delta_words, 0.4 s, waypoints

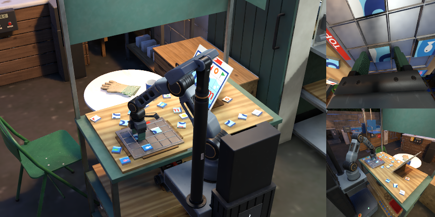R -136 1368 1738, 0 100 0, 46 -1 -89, 62. Base. Camera 1419, 0 57 82, 100 1 0

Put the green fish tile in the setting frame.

R left 40 up 34 near 28 cw 10 B500500500
